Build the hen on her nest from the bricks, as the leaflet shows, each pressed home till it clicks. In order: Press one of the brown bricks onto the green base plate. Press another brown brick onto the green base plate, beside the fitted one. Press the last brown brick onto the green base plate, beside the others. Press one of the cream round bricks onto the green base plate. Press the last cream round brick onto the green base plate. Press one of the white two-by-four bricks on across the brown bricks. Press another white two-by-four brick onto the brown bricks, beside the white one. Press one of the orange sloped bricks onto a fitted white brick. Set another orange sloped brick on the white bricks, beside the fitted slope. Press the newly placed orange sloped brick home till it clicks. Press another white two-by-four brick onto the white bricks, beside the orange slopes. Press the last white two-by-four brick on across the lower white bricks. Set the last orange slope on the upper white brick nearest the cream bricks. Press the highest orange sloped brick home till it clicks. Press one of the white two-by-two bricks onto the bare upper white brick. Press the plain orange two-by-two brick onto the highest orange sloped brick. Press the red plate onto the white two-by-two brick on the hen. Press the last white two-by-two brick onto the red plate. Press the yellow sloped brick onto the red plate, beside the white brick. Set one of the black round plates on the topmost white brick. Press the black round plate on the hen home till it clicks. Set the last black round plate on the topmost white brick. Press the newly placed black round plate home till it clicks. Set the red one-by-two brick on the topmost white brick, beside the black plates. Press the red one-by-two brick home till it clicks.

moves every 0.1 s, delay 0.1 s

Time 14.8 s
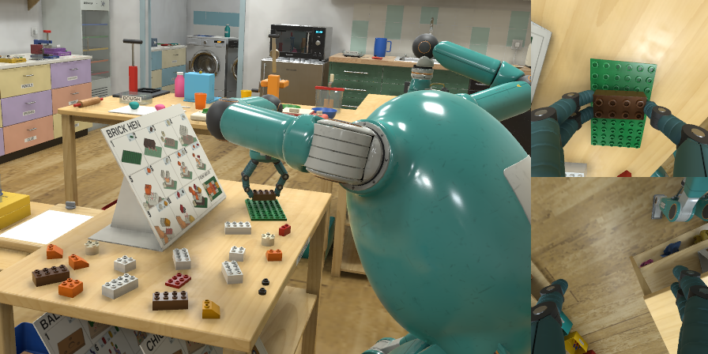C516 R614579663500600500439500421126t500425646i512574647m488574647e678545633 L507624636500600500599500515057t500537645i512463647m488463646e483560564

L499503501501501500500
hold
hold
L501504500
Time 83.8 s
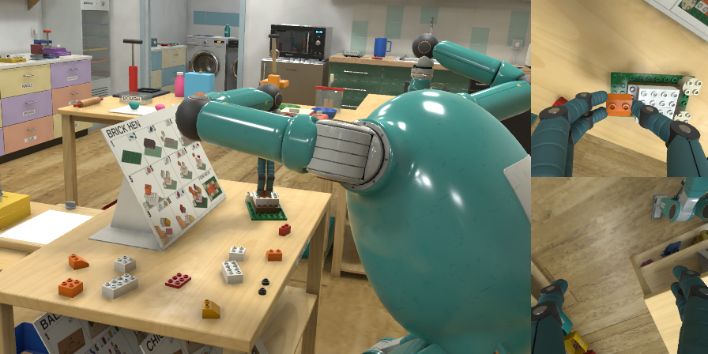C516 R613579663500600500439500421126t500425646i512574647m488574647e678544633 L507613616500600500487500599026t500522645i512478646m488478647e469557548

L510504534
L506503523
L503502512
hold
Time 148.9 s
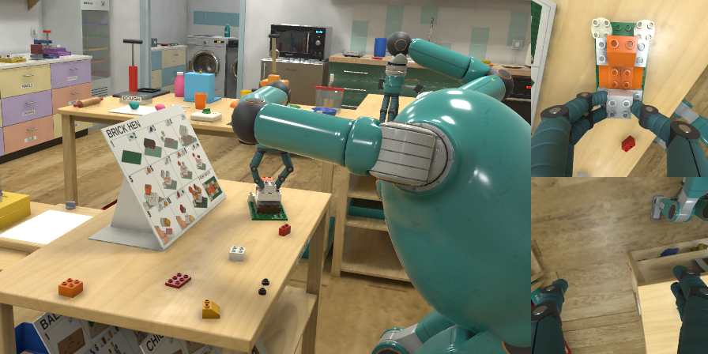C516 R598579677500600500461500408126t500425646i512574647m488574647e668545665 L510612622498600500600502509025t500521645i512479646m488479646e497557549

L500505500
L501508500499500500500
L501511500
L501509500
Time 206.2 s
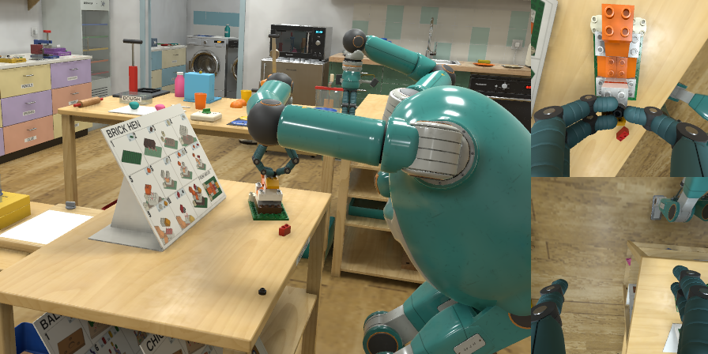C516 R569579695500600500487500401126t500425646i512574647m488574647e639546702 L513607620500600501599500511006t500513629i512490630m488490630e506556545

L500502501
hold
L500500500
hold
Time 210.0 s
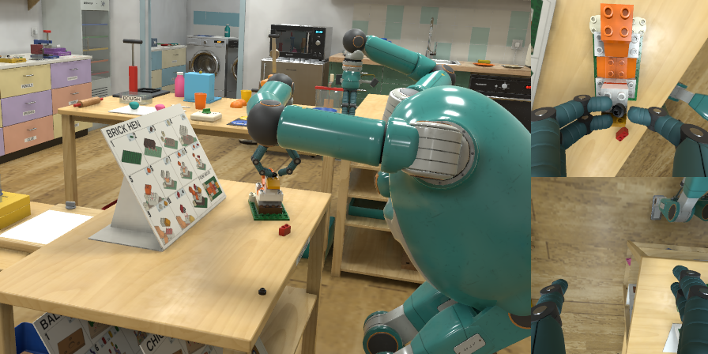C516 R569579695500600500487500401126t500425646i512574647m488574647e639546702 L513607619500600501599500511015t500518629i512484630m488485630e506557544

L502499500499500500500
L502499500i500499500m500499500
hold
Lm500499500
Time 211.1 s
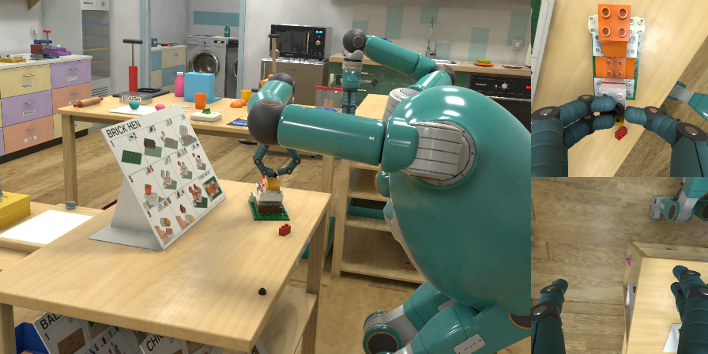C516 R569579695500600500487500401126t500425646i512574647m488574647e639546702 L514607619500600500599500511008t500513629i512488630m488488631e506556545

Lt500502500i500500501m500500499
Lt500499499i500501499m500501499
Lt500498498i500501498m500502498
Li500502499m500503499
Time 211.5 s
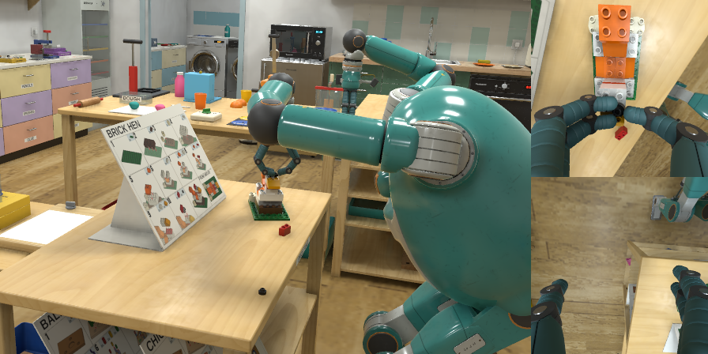C516 R569579695500600500487500401126t500425646i512574647m488574647e639546702 L514607619500600501599500511006t500513629i512490631m488490631e506556545

Lt500498499i500502499
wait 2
L501501500
hold
L500502500
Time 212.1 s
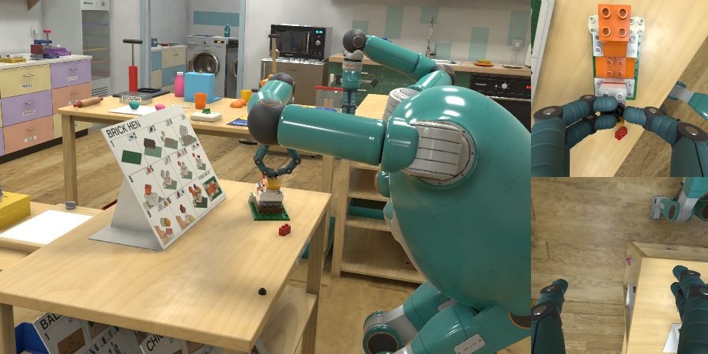C516 R569579695500600500487500401126t500425646i512574647m488574647e639546702 L514607619500600501599500511006t500513629i512489631m488490631e506556545

L500502500m500502499
Lt500499500i500501500m500501500
L500500500t500501500i500499500m500499500
L500499500t500503500i500498500m500497500
L499498500t500504500i500496500m500496500
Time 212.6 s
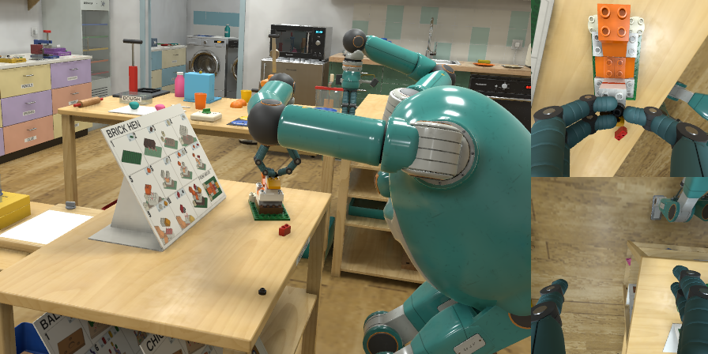C516 R569579695500600500487500401126t500425646i512574647m488574647e639546702 L514607619500600501599500511006t500513629i512489631m488490631e506557545

L499498500t500504500i500495500m500494500
hold
hold
hold
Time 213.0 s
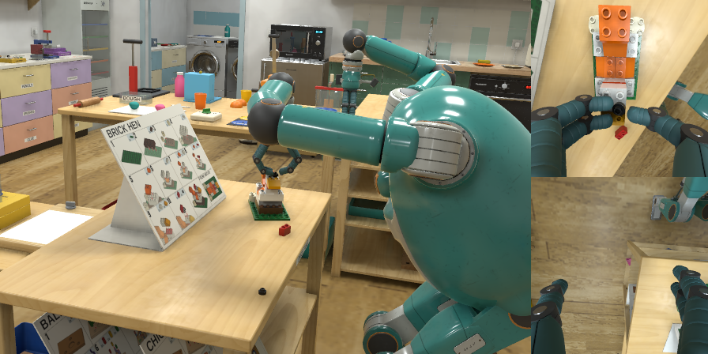C516 R569579695500600500487500401126t500425646i512574647m488574647e639546702 L514606619500600501599500511015t500517629i512485631m488484631e506556545

L500496500t500500501
L500493500
L496494499
L492497498
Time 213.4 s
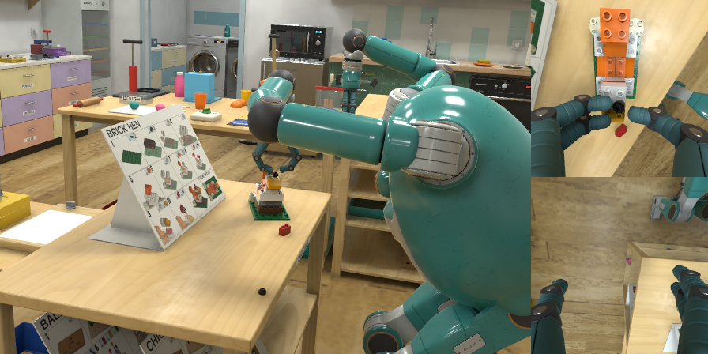C516 R569579695500600500487500401126t500425646i512574647m488574647e639546702 L514604619500600501599500511017t500518630i512484631m488483631e506555545

L491499497
L492500497
L495503499
L499506501
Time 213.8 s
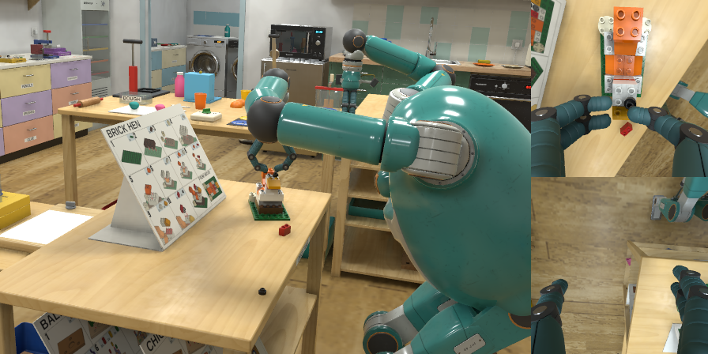C516 R569579695500600500487500401126t500425646i512574647m488574647e639546702 L510604618500600501599500511017t500518630i512484631m488483631e506555544

L502508502
L502509502
L501506502
hold
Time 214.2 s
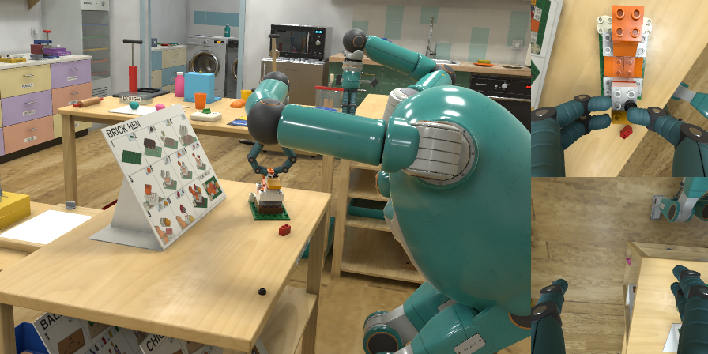C516 R569579695500600500487500401126t500425646i512574647m488574647e639546702 L511606619500600501599500511015t500516627i512484631m488483631e506556544

L500505501t500502503
Lt500503503
Lt500503504
L498502500t500504504
L497499500t500504505
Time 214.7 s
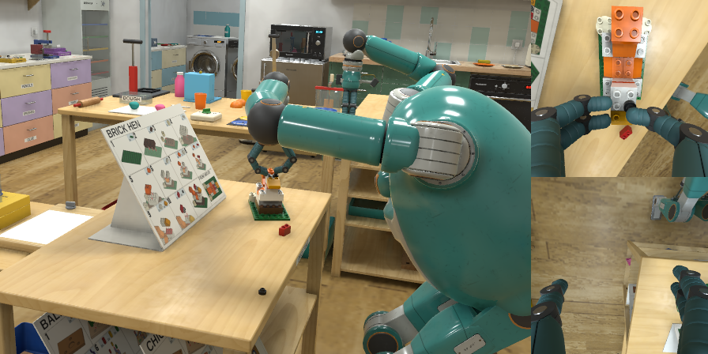C516 R569579695500600500487500401126t500425646i512574647m488574647e639546702 L511606619501600501599499511015t500516627i512484631m488483631e506556544

L497497500
L498496499t500503503
L499489495
L499483486t500503499i500496500m500497500
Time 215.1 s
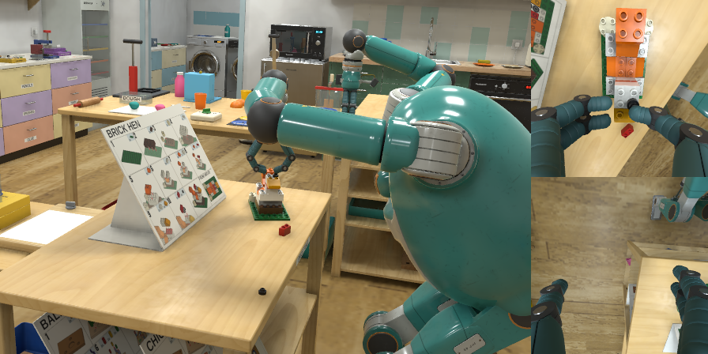C516 R569579695500600500487500401126t500425646i512574647m488574647e639546702 L510604618501600500599499511019t500520632i512484631m488483631e506555544

L498486466500501500500t500503498i500495500m500496500
L498492447500502500500t500502498
L497497438500503500500
L498498437499504499500t500500499
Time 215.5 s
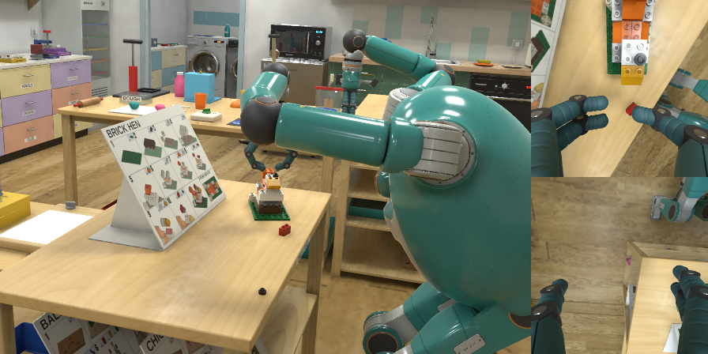C516 R569579695500600500487500401126t500425646i512574647m488574647e639546702 L509599602500600501600500509025t500522630i512479631m488480631e503553531

L498500436499504499500e500501437
L498501436499504500500e506498436
L498502436499505500500
L497502436500505499500
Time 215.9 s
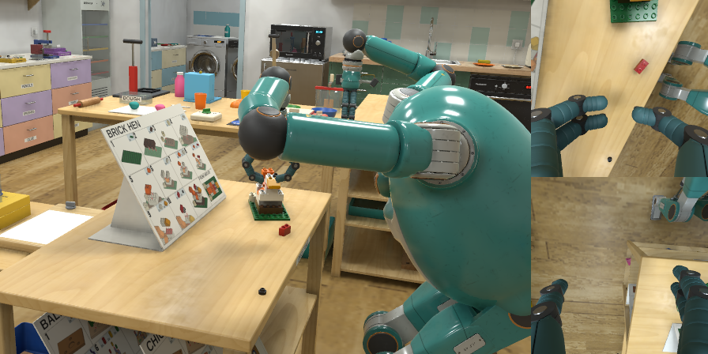C516 R569578695500600500487500401126t500425646i512574647m488574647e639546702 L509599574499600501600501502026t500522629i512479631m488479631e503554504

L497504436499505499500
L497504437499505500500
L498506436499505500500
L498508436499505500500
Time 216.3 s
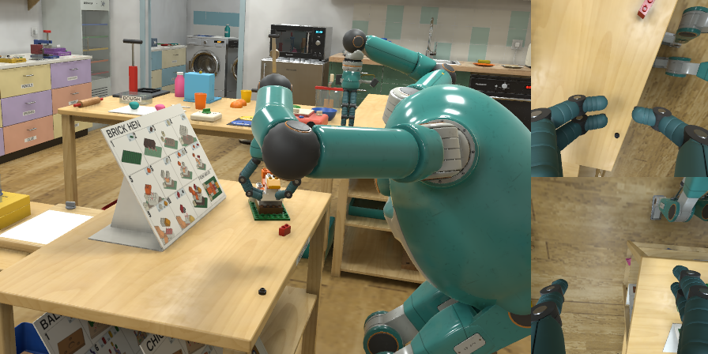C516 R569579695500600500487500401126t500425646i512574647m488574647e639545702 L508601546500600501600500495026t500522629i512479631m488479631e514555476

L498512437500505500500
L498516439500505500500
L498525446499505500500
L498535453499505500500
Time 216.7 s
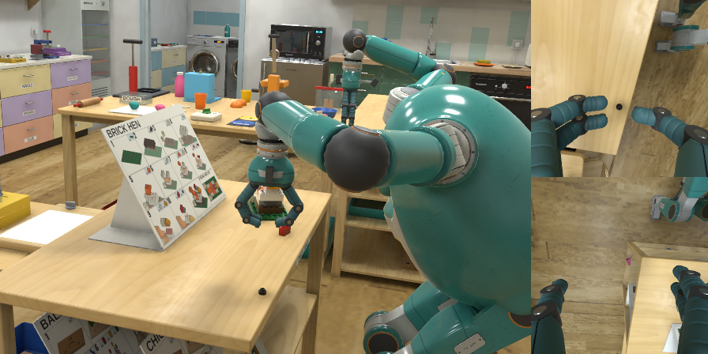C516 R569579695500600500487500401126t500425646i512574647m488574647e639545702 L508607520500600501599500487026t500522629i512479631m488479631e536551453

L498540468499504500500
L499538484499503500500
L499530494500503500500
L500520499
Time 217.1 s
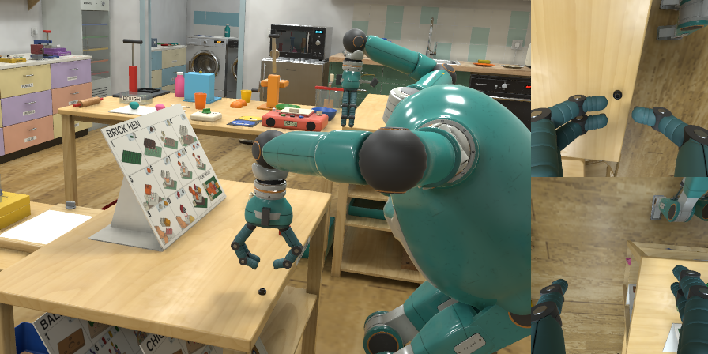C516 R569579695500600500487500401126t500425646i512574647m488574647e639545702 L508623508501600500598499482026t500522629i512479631m488479631e547549446

L500509500
L500503500
hold
hold
L499506500499500499500
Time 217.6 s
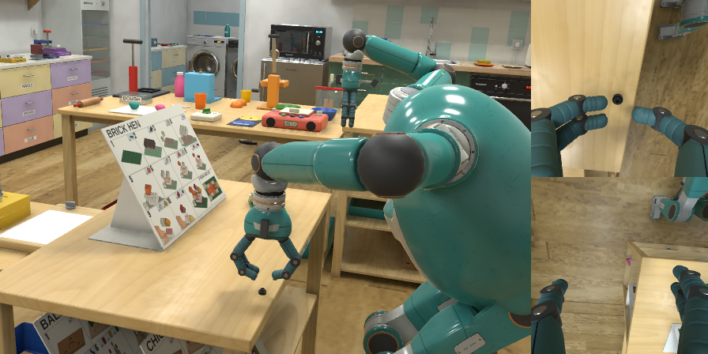C516 R569579695500600500487500401126t500425646i512574647m488574647e639545702 L508627508500600501598500481026t500522629i512479631m488479631e547551446

L499513499499500497500e494505502
L499518499e493505504
L499517500e495508502
L499514500e496506502
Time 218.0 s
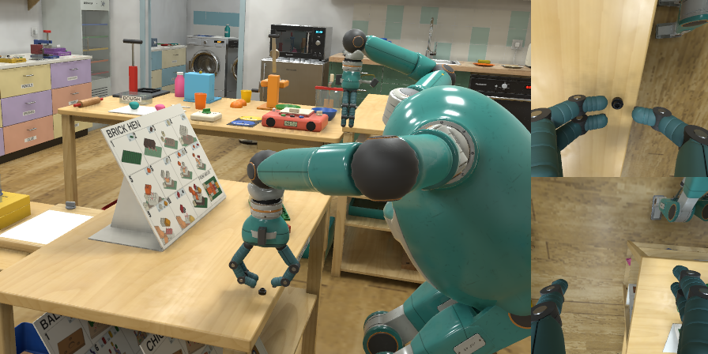C516 R569579695500600500487500401126t500425646i512574647m488574647e639546702 L507632508503600500598497481026t500522629i512479631m488479631e545553447

L500510499e498503501
L500505500500500500500
hold
Lm500498501
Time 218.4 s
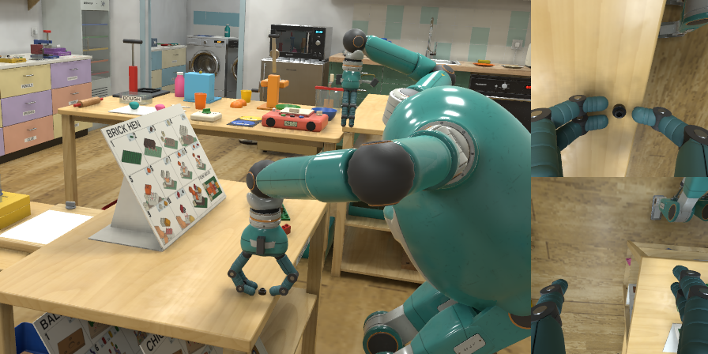C516 R569579695500600500487500401126t500425646i512574647m488574647e639546702 L507635508503600500598497481025t500522629i512480630m488480630e544554447

hold
Lt500495500i500503501m500503501
Li500504501m500504501
L501502500t500495500
L502501499i500504501m500504501
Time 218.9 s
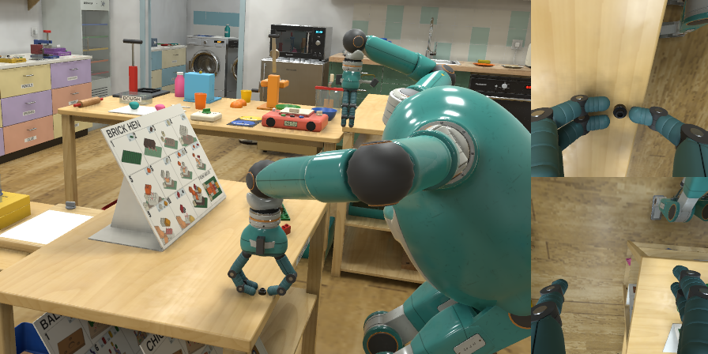C516 R569579695500600500487500401126t500425646i512574647m488574647e639546702 L507635508502600500598498481018t500518629i512482630m488483630e544554447

Lt500497501i500504501m500504501
L501501500i500504501m500504501
L501501500t500497500i500505500m500505500
Lt500496500i500505500m500505500
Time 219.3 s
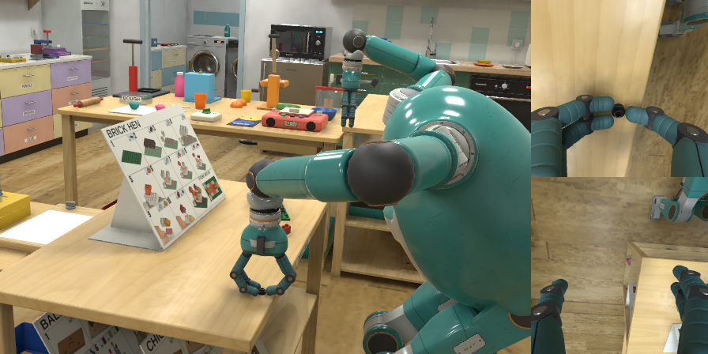C516 R569579695500600500487500401126t500425646i512574647m488574647e639546702 L507635508503600500598497481011t500515630i512487630m488487630e544554447

Lt500496500i500505500m500505500
Lt500501499i500500501m500499500
Lt500499498i500501499m500501499
L501501500t500498497i500502498m500502498
Lt500497499m500502499
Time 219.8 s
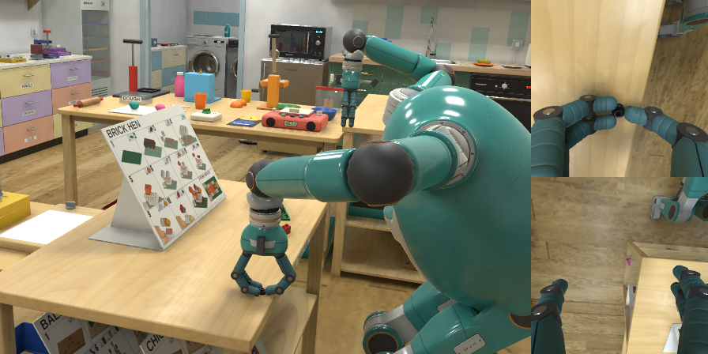C516 R569579695500600500487500401126t500425646i512574647m488574647e639546702 L507635508503600500598497481007t500514629i512489630m488489630e544554447

Li500502499
L500500500
hold
Lm500503499
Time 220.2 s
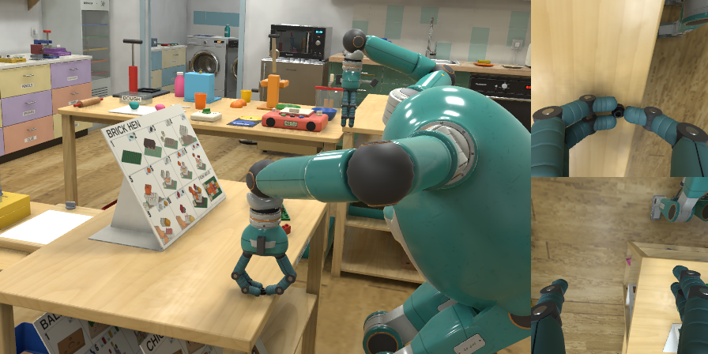C516 R569579695500600500487500401126t500425646i512574647m488574647e639546702 L507635508503600500598497481006t500513629i512489630m488490630e544554447

L500498500
L500489500
L500476501500501500500
L500461506500502500500
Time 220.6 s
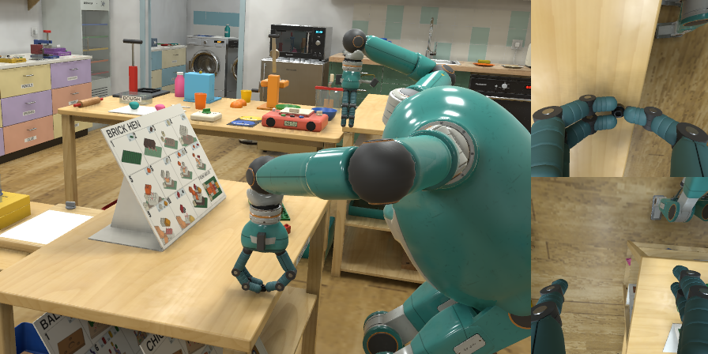C516 R569579695500600500487500401126t500425646i512574647m488574647e639546702 L507632508503600500598497481006t500513629i512489630m488490630e544554447

L501453514500504500500
L502454527500507500500
L502460540500509500500
L502471549500511499500e456510531
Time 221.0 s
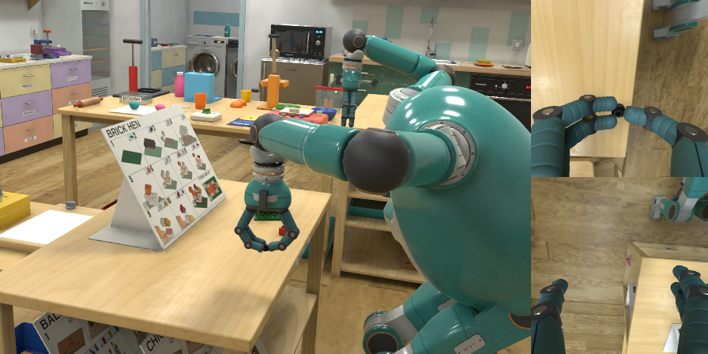C516 R569579695500600500487500401126t500425646i512574647m488574647e639546702 L508613516503600499596497473006t500513629i512489630m488490630e542550449

L502480556500512499500e451511541
L503487558500512500500e452511546
L503491559500512501500e456509551
L503493559500512501500
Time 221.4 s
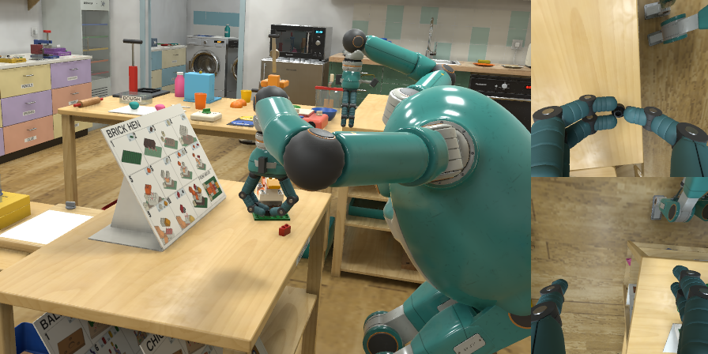C516 R569579695500600500487500401126t500425646i512574647m488574647e639546702 L508604540503600499590497456006t500513629i512489630m488490630e522555465

L503495560500512500500
L503496560501512500500
L503498559501512500500
L504498559501512500500e486491557
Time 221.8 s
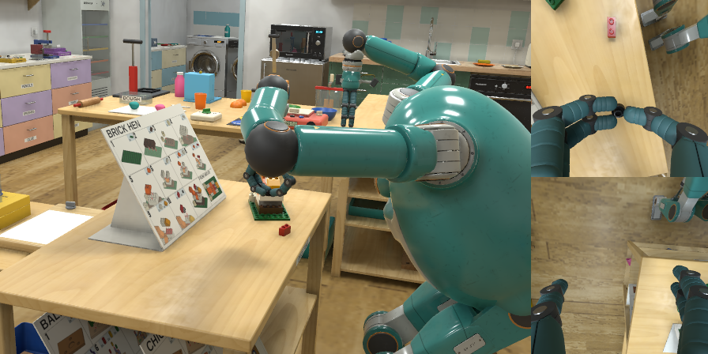C516 R569579695500600500487500401126t500425646i512574647m488574647e639546702 L509602566502600498580498441006t500513629i512489630m488490630e506558490

L503499559501512501500e492483557
L503499559501513501500e496489557
L503501559501513500500
L502502557501512500500i500503499
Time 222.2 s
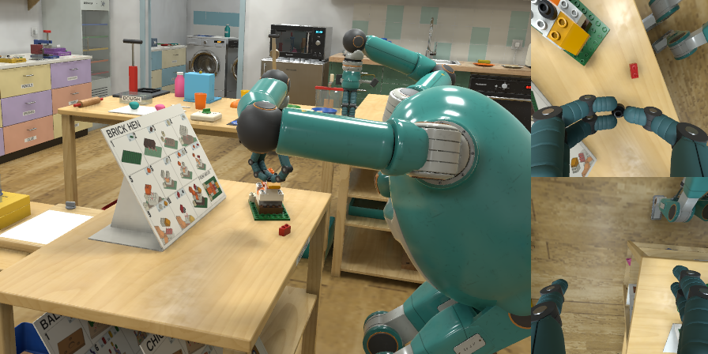C516 R569579695500600500487500401126t500425646i512574647m488574647e639546702 L510602591502600498568498427006t500513629i512489630m488490630e502554516

L503502555501511501500
L503502548501510501500
L502504538501509501500
L500506525501506500500
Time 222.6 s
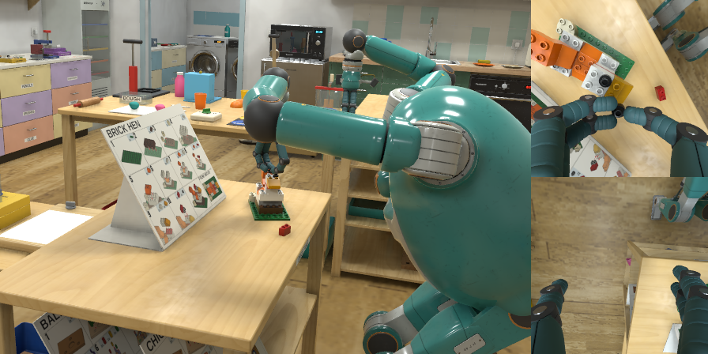C516 R569579695500600500487500401126t500425646i512574647m488574647e639546702 L511603614501600498555498417006t500513629i512490630m488490630e504554539

L500506514501503500500
L500504506
L500501502501501501500
L500500500
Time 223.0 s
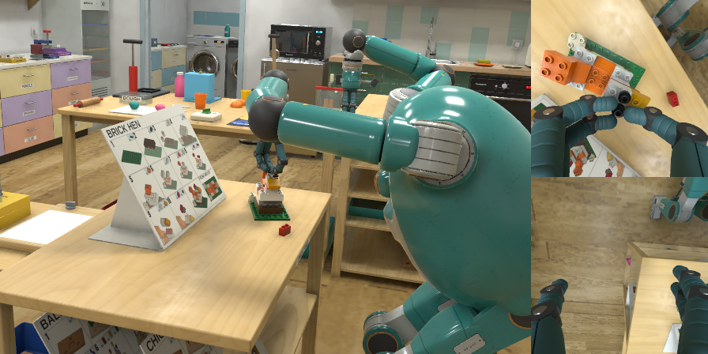C516 R569579695500600500487500401126t500425646i512574647m488574647e639546702 L511605619501600499551499414006t500513629i512490630m488490630e506555546

hold
hold
L498502499
L497504498501499500500
L498504498
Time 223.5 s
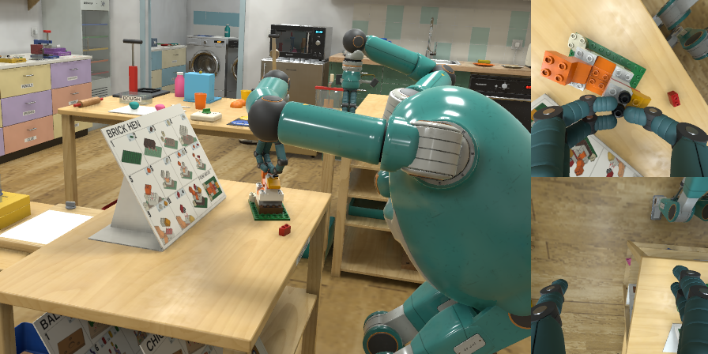C516 R569579695500600500487500401126t500425646i512574647m488574647e639546702 L510605619500600499551499414006t500513629i512490630m488490630e506555545

L500504500
L501503501
L501502501t500498500i500504498m500503498
hold
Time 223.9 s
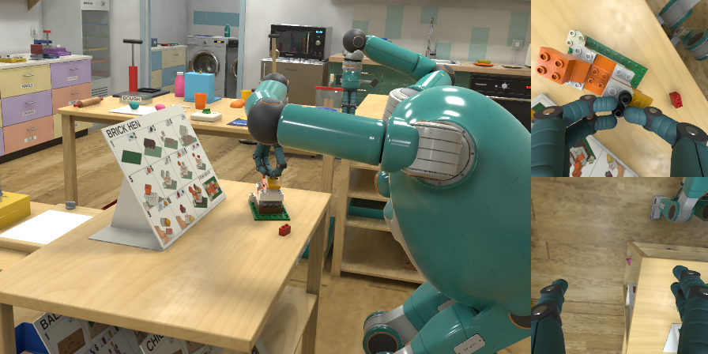C516 R569579695500600500487500401126t500425646i512574647m488574647e639546702 L510607619500600500552500414006t500513629i512490630m488490630e506556544

hold
L501502500
L500503501i500503499m500502499
L500502500t500499500i500501500m500501500
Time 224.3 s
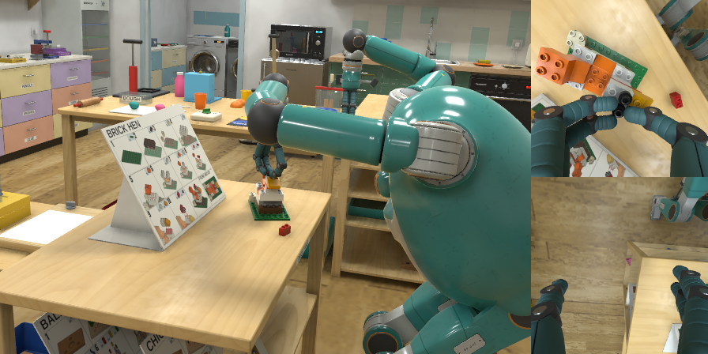C516 R569579695500600500487500401126t500425646i512574647m488574647e639546702 L510607619500600500552500414006t500513629i512490630m488490630e506556545

L500500500t500501500i500499500m500499500
L500499500t500503500i500497500m500498500
L500498500t500504500i500496500m500496500
Li500496500m500496500
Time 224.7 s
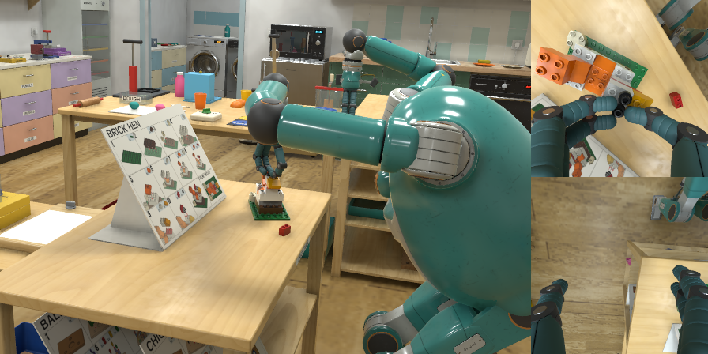C516 R569579695500600500487500401126t500425646i512574647m488574647e639546702 L510607619500600500552500414008t500515629i512489631m488489630e506556545

Li500497500m500496500
L500500500i500498500
hold
Li500499500
L500497500
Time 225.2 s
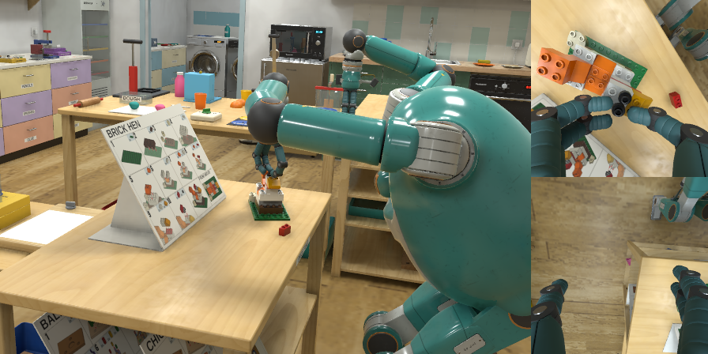C516 R569579695500600500487500401126t500425646i512574647m488574647e639546702 L510607619500600500552500414016t500518629i512485631m488485630e506556545

L500493501
L498493503t500499500
L496496505
L495499507
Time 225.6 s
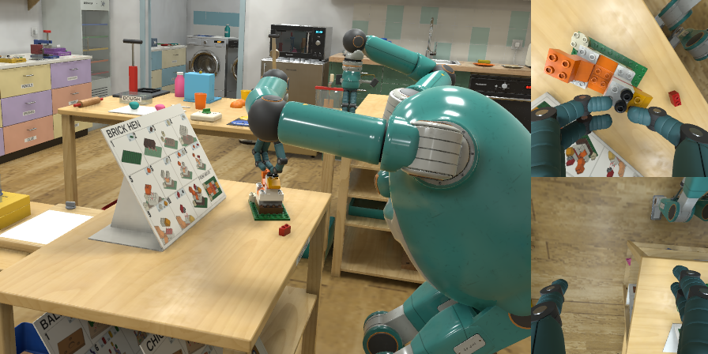C516 R569579695500600500487500401126t500425646i512574647m488574647e639546702 L510604620500600500552500414016t500517629i512484631m488484630e506555545

L496500507
L498503505
L500506502
L501508500
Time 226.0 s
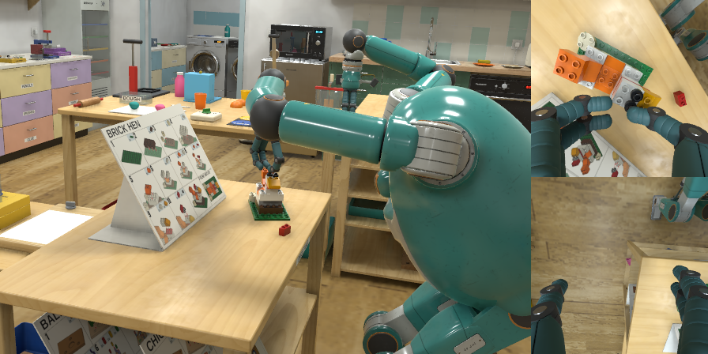C516 R569579695500600500487500401126t500425646i512574647m488574647e639546702 L508605622500600500552500414015t500517629i512484631m488484630e507554548

L501509500
hold
L500506501t500502503
L500506501
Lt500503504
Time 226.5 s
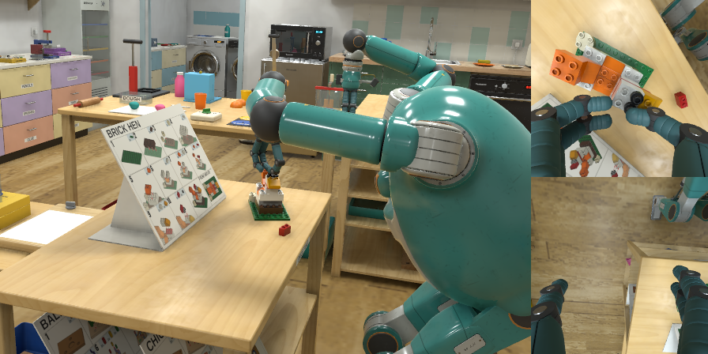C516 R569579695500600500487500401126t500425646i512574647m488574647e639546702 L508606622500600500552500414014t500516627i512484631m488484630e507555548

Lt500503505
hold
L500503501t500504505
L499500502t500504505
L499498502t500504505
L499496501
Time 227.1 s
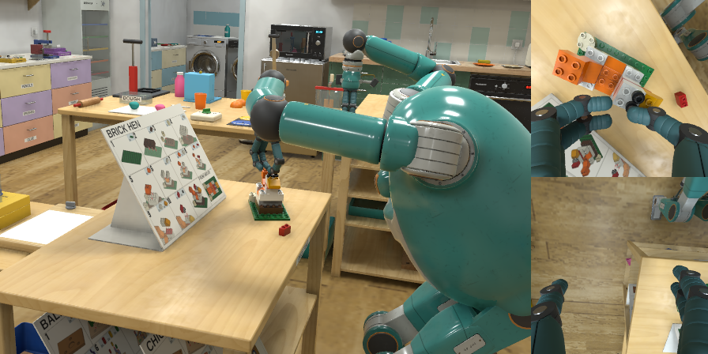C516 R569579695500600500487500401126t500425646i512574647m488574647e639546702 L508605623500600500552500414016t500517630i512484631m488484630e507555548

L501488496
L504481488t500505500i500496500m500496500
L510485469500496500500t500505498i500493500m500493500
L516495451500492499500t500504497
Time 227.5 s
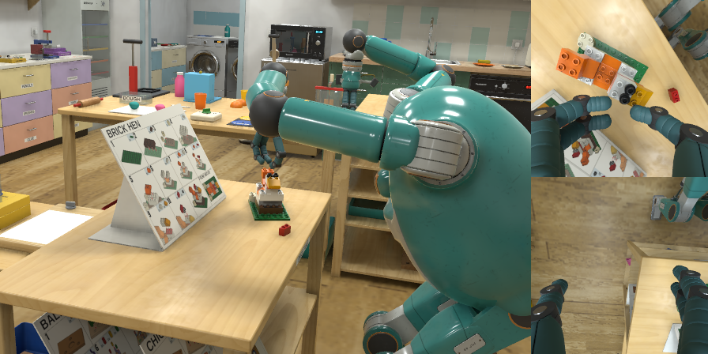C516 R569579695500600500487500401126t500425646i512574647m488574647e639546702 L509600619500600500552500415022t500522633i512482631m488483630e507552546

L519503442500489499500t500501497
L519512442499487500500
L517527450499485500500
L513540461499485499500e497520463
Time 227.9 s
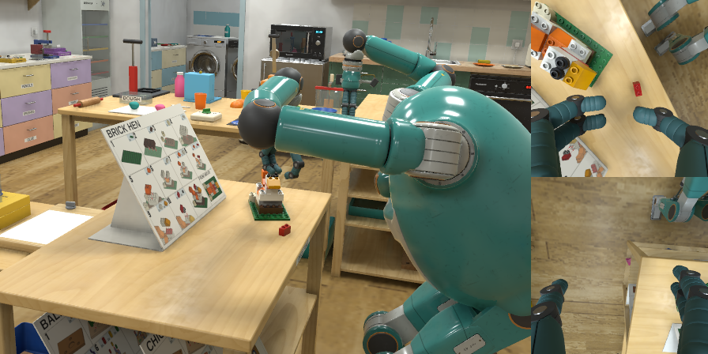C516 R569579695500600500487500401126t500425646i512574647m488574647e639546702 L518603595499600500566501425029t500524629i512477631m488478630e502554525

L508545477499485499500e499522478
L503542490500486499500
L501531497500489500500
L500520499500492500500
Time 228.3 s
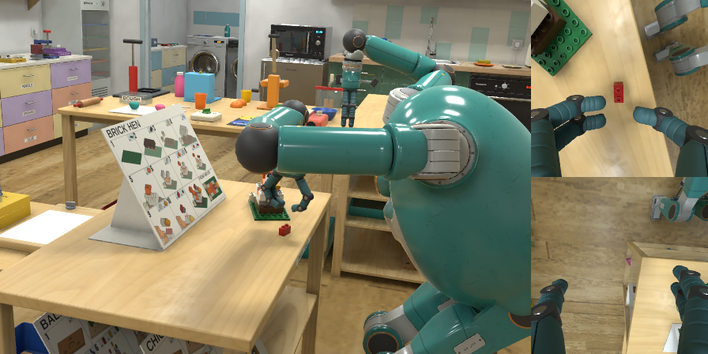C516 R569579695500600500487500401126t500425646i512574647m488574647e639546702 L521620586501600500581500441029t500524629i512477631m488478630e501563514

L500510500500496500500
hold
hold
hold
L500506501
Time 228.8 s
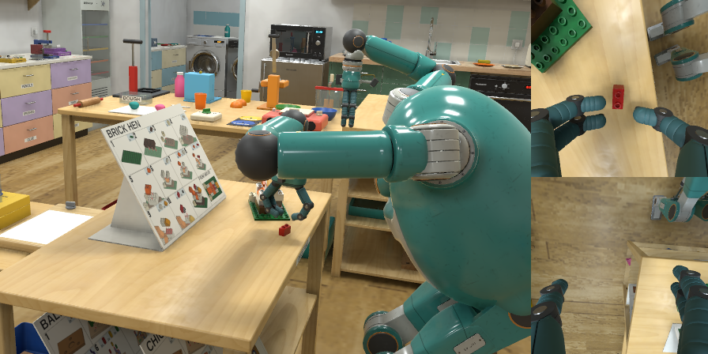C516 R569579695500600500487500401126t500425646i512574647m488574647e639546702 L521624586500600500584500445029t500524629i512477631m488478630e501567514

L499513502t500498500
L499517502t500499500i500501500m500501500
L500517501t500496500i500504500m500504500
L500514500t500498500i500501500m500501500
